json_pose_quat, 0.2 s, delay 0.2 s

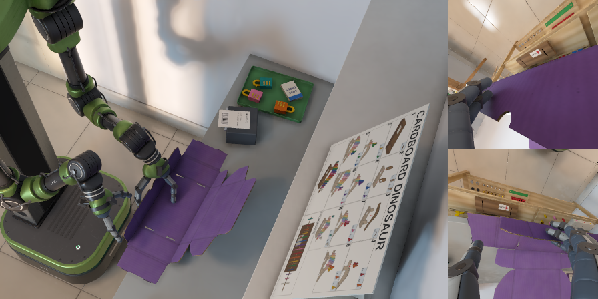R 461 -146 884, 37 19 -91, -35 93 5, 126, tips 0 -76 146, 12 74 147, -12 74 147. L 513 -23 812, 28 -62 -74, 75 61 -24, 101, tips 0 60 146, 12 -58 146, -12 -59 147. Base. Camera 998 -696 2471, -18 49 -85, 91 40 4
{"right": {"position": [0.461, -0.146, 0.884], "rotation": [0.205, -0.171, 0.962, 0.061], "gripper": 0.126, "thumb": [0.000, -0.076, 0.146], "index": [0.012, 0.074, 0.147], "middle": [-0.012, 0.074, 0.147]}, "left": {"position": [0.513, -0.023, 0.812], "rotation": [0.265, 0.362, 0.858, -0.249], "gripper": 0.101, "thumb": [0.000, 0.060, 0.146], "index": [0.012, -0.058, 0.146], "middle": [-0.012, -0.059, 0.147]}, "base": [0.000, 0.000, 0.000]}

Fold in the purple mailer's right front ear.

{"right": {"position": [0.420, -0.108, 0.848], "rotation": [0.214, -0.207, 0.951, 0.081]}, "left": {"position": [0.512, -0.024, 0.800], "rotation": [0.248, 0.354, 0.862, -0.266], "gripper": 0.082, "thumb": [0.000, 0.053, 0.147], "index": [0.012, -0.053, 0.147], "middle": [-0.012, -0.055, 0.148]}}
